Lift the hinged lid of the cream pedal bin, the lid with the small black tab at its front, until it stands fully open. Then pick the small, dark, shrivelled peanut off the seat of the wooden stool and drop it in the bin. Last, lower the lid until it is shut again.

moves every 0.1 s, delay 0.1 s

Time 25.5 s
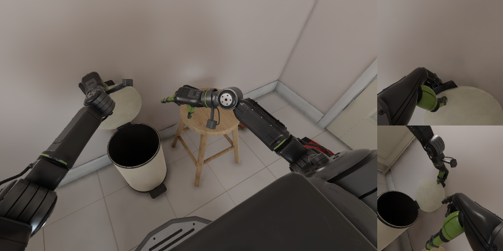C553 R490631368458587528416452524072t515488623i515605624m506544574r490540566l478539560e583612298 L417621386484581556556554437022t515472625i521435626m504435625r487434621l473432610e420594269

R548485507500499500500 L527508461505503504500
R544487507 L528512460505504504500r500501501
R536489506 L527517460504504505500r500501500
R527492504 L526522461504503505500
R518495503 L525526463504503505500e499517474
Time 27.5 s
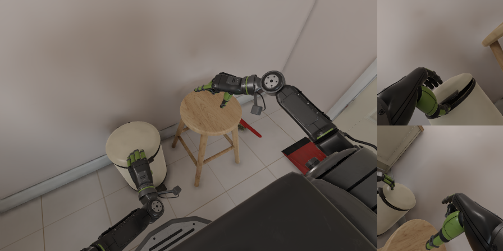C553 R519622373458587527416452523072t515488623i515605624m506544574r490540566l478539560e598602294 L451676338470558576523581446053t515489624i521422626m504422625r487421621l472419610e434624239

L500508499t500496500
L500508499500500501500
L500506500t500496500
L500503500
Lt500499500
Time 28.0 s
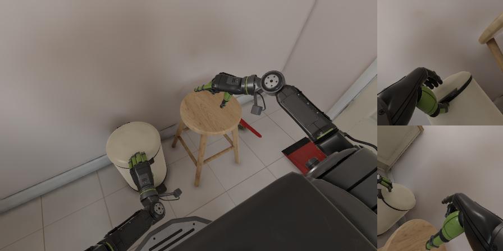C552 R517622378458587527416452524072t515488623i515605624m506544574r490540566l478539560e595602299 L450680343470557576521582447049t515485624i521422626m504422625r487421621l472419610e436625246

Lt500501500
hold
hold
hold
hold
R499500500
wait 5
L500499499
L502499493
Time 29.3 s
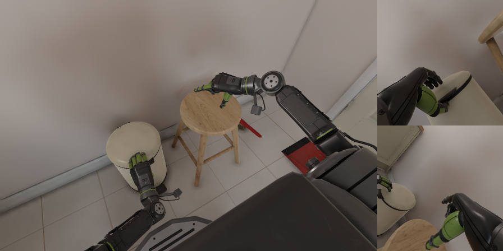C552 R517623378458587527416452524072t515488623i515605624m506544574r490540566l478539560e595602299 L450680343470558576521582447048t515485624i521422626m504422625r487421621l472419610e436625246

L505499485
L506497479498500499500
L506493477496500498500t500506500i500494500m500494500r500494500l500494500e481504480
L504489475493500497500t500518500i500482500m500482500r500483500l500484497e476502477
L503485474492500497500t500525499i500476499m500474500r500474500l500479493e475501474
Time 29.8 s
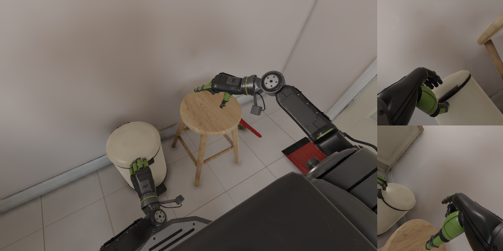C552 R517623378458587527416452524072t515488623i515605624m506544574r490540566l478539560e595602299 L452679335470560574523580444050t515486624i521421626m504421625r487420621l472418610e431626238

L500480474491500496500t500522499i500482499m500478500l500485494
L498477475491500496500l500492496
L494473478491500496500i500496499r500496500l499495497
L493472481492500496500
L492476487494500497500
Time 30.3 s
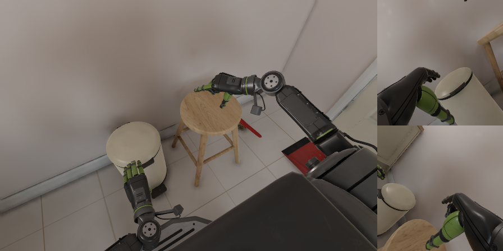C552 R517623378458587527416452524072t515488623i515605624m506544574r490540566l478539560e595602299 L452669321475574562528567431096t515512623i521396625m504394625r487394622l472397603e417626224

L494483491496500499500i500499500e487494495
L497491496
hold
hold
L499499500500500499500
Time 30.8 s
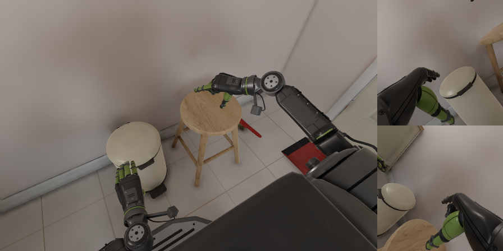C552 R517623378458587527416452524072t515488623i515605624m506544574r490540566l478539560e595602299 L450662317477579557529562427096t515512623i521394624m504393625r487393622l472398604e411624221

hold
hold
hold
hold
hold
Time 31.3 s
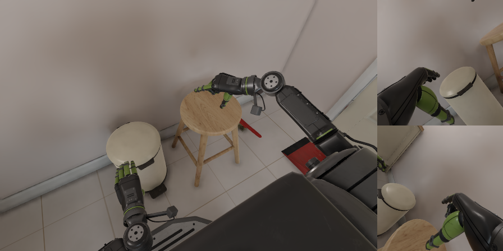C552 R517623378458587527416452524072t515488623i515605624m506544574r490540566l478539560e595602299 L450661317477579557530561427096t515512623i521394624m504393625r487393622l472398604e411624221

hold
hold
hold
hold
hold
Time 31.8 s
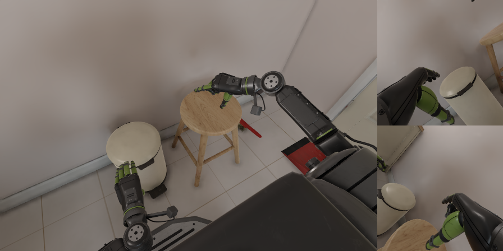C552 R517623378458587527416452524072t515488623i515605624m506544574r490540566l478539560e595602299 L450661317477579557530561427096t515512623i521394624m504393625r487393622l472398604e411624221

done
